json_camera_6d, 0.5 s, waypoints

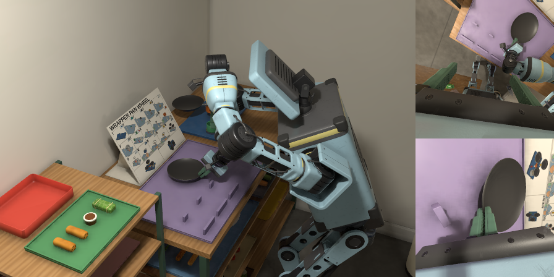R -26 157 2236, -58 49 65, -69 -72 -6, 4. L 27 -80 1850, -1 84 54, 10 -54 84, 110. Base. Camera 2193, 0 -84 -54
{"right": {"position": [-0.026, 0.157, 2.236], "rotation": [-0.440, 0.483, -0.757, -0.686, -0.725, -0.064], "gripper": 0.004}, "left": {"position": [0.027, -0.080, 1.850], "rotation": [-0.995, -0.062, 0.084, 0.104, -0.536, 0.838], "gripper": 0.110}, "base": [0.000, 0.000, 0.000]}

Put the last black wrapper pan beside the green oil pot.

{"right": {"position": [-0.022, 0.125, 2.237], "rotation": [-0.430, 0.488, -0.759, -0.696, -0.715, -0.066], "gripper": 0.000}, "left": {"position": [0.027, -0.079, 1.850], "rotation": [-0.995, -0.062, 0.084, 0.104, -0.536, 0.838], "gripper": 0.110}, "base": [0.000, 0.000, 0.000]}
